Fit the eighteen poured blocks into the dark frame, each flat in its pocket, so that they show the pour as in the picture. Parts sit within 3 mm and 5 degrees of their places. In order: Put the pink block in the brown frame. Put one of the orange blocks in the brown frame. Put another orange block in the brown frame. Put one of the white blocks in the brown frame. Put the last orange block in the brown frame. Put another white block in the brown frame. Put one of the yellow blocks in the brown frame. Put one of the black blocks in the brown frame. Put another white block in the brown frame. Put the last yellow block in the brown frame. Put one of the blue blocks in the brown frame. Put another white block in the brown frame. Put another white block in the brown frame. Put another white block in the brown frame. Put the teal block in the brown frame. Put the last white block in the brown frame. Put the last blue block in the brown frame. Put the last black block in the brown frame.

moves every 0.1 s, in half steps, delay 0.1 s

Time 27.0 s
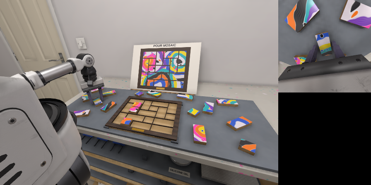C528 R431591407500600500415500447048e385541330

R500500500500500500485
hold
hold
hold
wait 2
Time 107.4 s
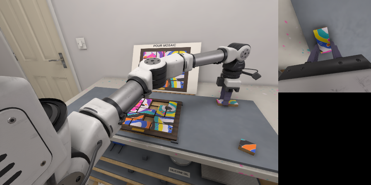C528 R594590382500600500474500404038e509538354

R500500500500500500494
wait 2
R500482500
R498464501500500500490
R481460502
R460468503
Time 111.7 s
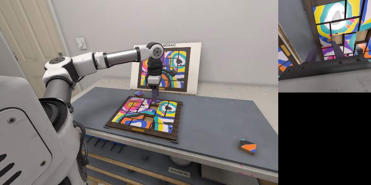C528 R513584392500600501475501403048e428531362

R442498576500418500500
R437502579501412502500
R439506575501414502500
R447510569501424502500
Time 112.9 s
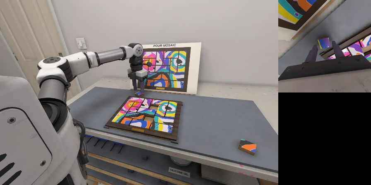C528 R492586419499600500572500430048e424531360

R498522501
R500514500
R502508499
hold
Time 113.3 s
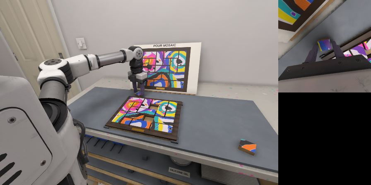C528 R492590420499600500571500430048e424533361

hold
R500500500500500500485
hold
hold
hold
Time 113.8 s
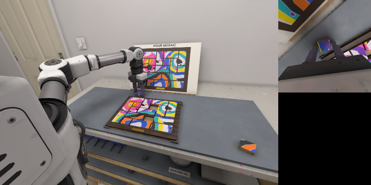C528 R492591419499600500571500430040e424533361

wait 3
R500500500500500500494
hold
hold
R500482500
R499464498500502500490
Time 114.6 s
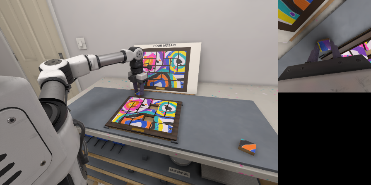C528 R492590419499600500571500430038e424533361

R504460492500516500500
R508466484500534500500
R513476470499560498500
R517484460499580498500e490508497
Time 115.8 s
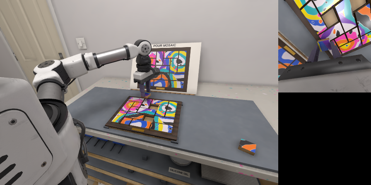C528 R502581397500600501430500428037e421533359

R521500454499590498500
R521502454499592498500
R521504454500592500500
R521506457500586500500
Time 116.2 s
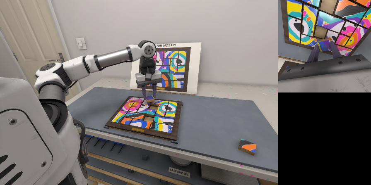C528 R507582386500600501400500498037e421537360

R517510465500568500500
R510512477500546500500
R504508489499522498500
R502504496
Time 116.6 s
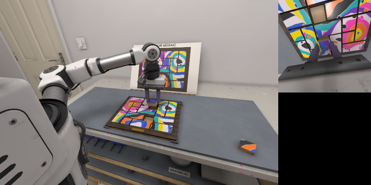C528 R510584380500600501406500534037e422539361

R500500500500500500500
R500500500
R500502500
R500508500
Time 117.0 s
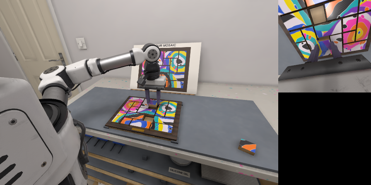C528 R510584380500600501406500534037e422539361

R499516498
R499518498
R500516500
R500512500
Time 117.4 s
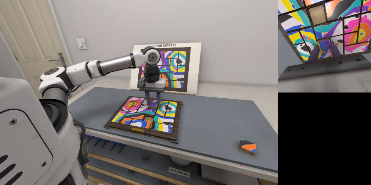C528 R510587380500600501406500534037e422540361

R500508500500500500511
hold
hold
R500500500
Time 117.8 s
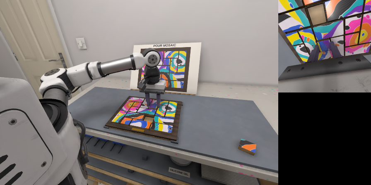C528 R510589380500600501406500534037e422541361

hold
hold
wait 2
R500484500
R502470499
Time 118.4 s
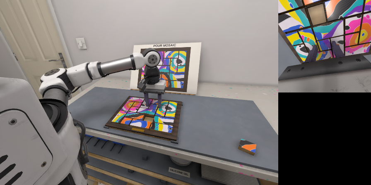C528 R510589380500600501406500534048e422541361

R512472489500494500500
R526484475500486500500
R551494455498474501500
R574496435498464501500
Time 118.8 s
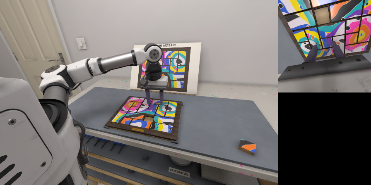C528 R513583377501600501404500529048e424538362

R590498423501456502500
R597500416500452500500
R600500413500450500500e603484518
R600500413500450500500
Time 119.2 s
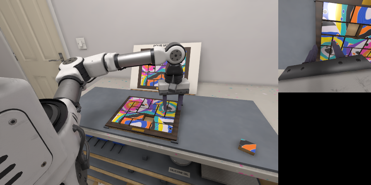C528 R531583361500600501400500498048e441533366

R600500413500450500500
R597500413500448500500
R599502412500450500500
R598504414500450500500
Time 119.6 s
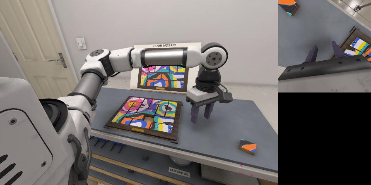C528 R556583340499600501410499457048e473528366

R593506421502452499500
R582510429500458497500
R558514447499470498500
R536516468499482498500
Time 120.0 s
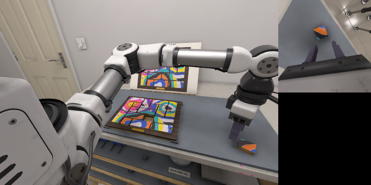C528 R573584324499600501427500432048e491526360

R518512487
R505504496500498500500
hold
hold
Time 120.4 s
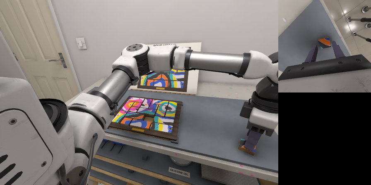C528 R578586320499600500433500426048e496526358

R498512501
R498522501
R500522500
R500516500
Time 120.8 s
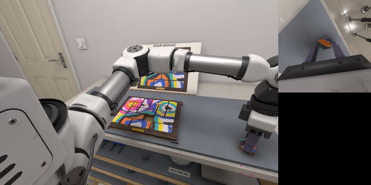C528 R578590320499600500433500426048e496528359

hold
hold
R500500500500500500485
hold
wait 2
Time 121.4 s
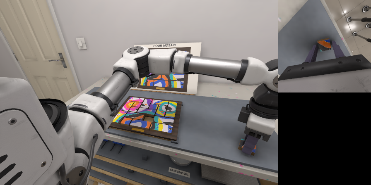C528 R578591320499600500433500426048e497529359

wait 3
R500500500500500500494
hold
hold
R500480500
R497464502500500500490
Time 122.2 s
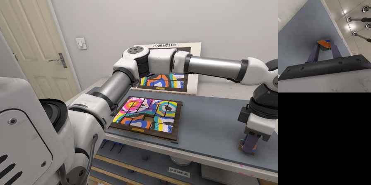C528 R578591320499600500433500426038e496528359

R477460512500510500500
R452466526500522500500
R421476541499536498500
R396486555499546498500
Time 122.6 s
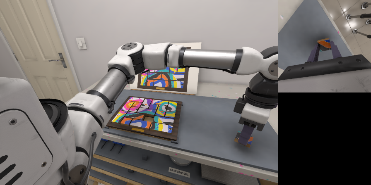C528 R573583323500600501427500432037e490525360

R384494562500552500500
R382498563501554502500
R384500562500554503500
R384500562498554501500
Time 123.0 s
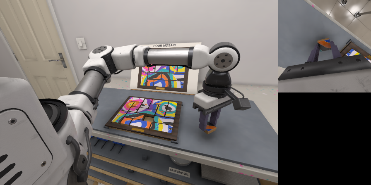C528 R549581335501600501407501463037e463527367

R382500563500554500500
R382502563500554500500
R384506562500552500500
R387508559501550502500e381524457
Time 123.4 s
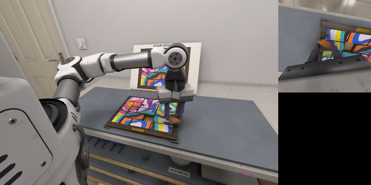C528 R520582351501600500400501508037e427537363

R410512547501542502500e408502457
R439514533500528503500e442498469
R470510517498514501500
R492504506500504500500
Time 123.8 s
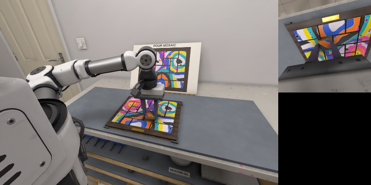C528 R503584360500600500406500534037e413538356

R500500500
hold
R500500500
R500508500
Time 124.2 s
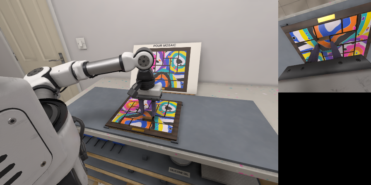C528 R503584360500600501406500535037e413538356

R499514498
R499516498
R500516500
R500514500
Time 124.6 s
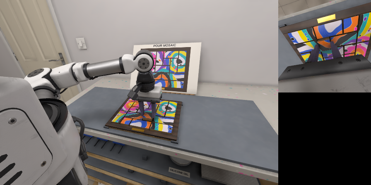C528 R502587360500600501406500535037e412539356

R500508500500502500511
hold
hold
hold
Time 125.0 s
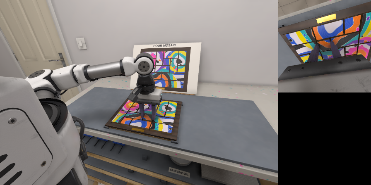C528 R502589360500600501406500535048e412540356

hold
hold
R500484500
R499464498500500500540
R495444494500500500540
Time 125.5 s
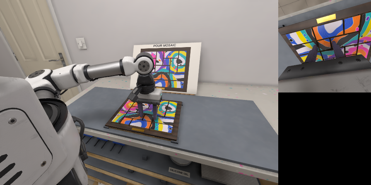C528 R502587360500600501406500535048e412539356

R492428489500500500540
R487422480500500500540e489428476
R484424469500500500540e484424469
R482432466500500500540
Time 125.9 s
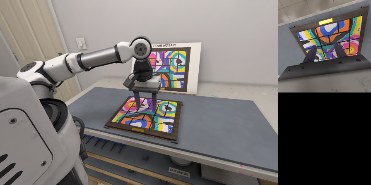C528 R501573357501600501406500535064e411529353

R483446470498500501532
R487466480
R492480486
hold
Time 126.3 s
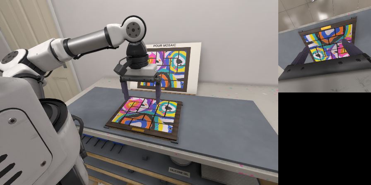C528 R497561351500600501406500535110e408522349

R499498498
hold
hold
hold
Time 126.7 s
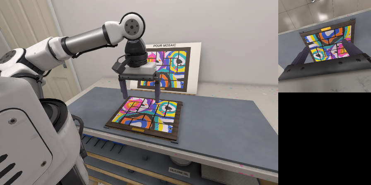C528 R497560350500600500406500535110e408521348

hold
hold
hold
hold
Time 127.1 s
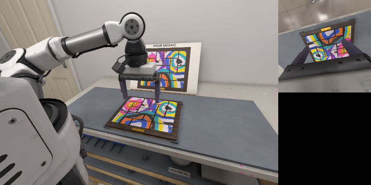C528 R497560350500600500406500535110e408521348

hold
hold
hold
hold
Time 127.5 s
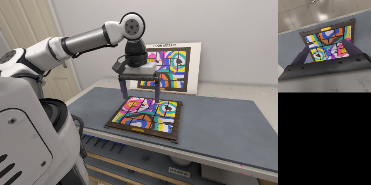C528 R497560350500600500406500535110e408521348

done
